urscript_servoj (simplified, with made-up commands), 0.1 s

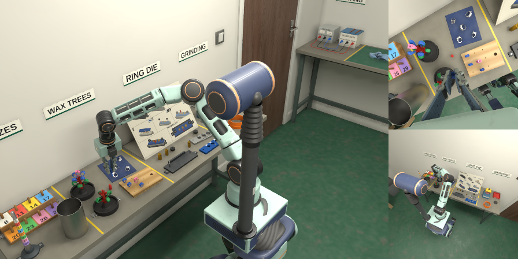R joints 4 44 63 86 127 -71 77, 533 297 171, 22 -3 -97, -18 -98 -1, 11. Torso joints 290. Base. Camera -562 857 1135, 59 -59 -55, -72 -69 -3
servoj([0.0781, 0.7663, 1.0960, 1.5059, 2.2167, -1.2306, 1.3464])
rq_move(235)
set_torso([0.290])
set_base([0.000, 0.000, 0.0000])

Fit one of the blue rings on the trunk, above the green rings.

servoj([-0.0553, 0.8166, 1.0288, 1.3227, 2.3021, -1.3607, 1.5580])
